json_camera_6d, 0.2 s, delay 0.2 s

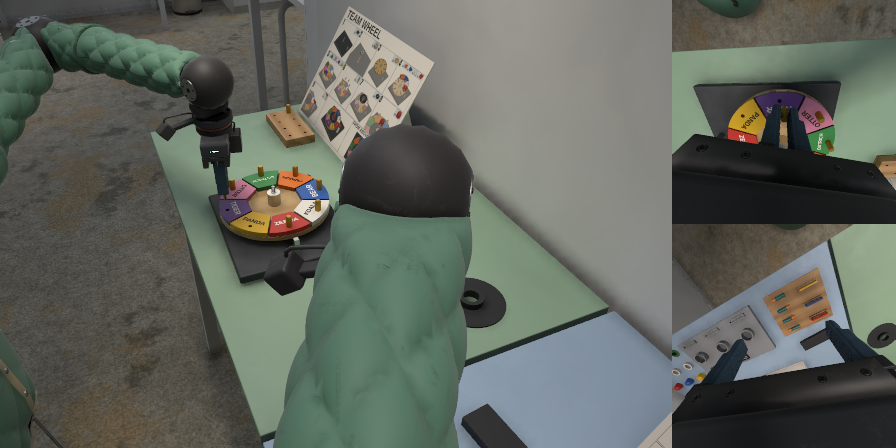R 47 145 504, 1 80 60, -15 -59 79, 110. L -215 -73 1099, 1 80 61, -12 -60 79, 11. Base. Camera 706, -1 -80 -60
{"right": {"position": [0.047, 0.145, 0.504], "rotation": [-0.988, 0.097, -0.120, -0.154, -0.592, 0.791], "gripper": 0.110}, "left": {"position": [-0.215, -0.073, 1.099], "rotation": [-0.993, 0.080, -0.091, -0.121, -0.601, 0.790], "gripper": 0.011}, "base": [0.000, 0.000, 0.000]}

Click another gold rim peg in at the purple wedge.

{"right": {"position": [0.046, 0.144, 0.504], "rotation": [-0.988, 0.098, -0.120, -0.154, -0.593, 0.790], "gripper": 0.110}, "left": {"position": [-0.213, -0.064, 1.099], "rotation": [-0.992, 0.083, -0.093, -0.124, -0.596, 0.794], "gripper": 0.000}, "base": [0.000, 0.000, -0.001]}
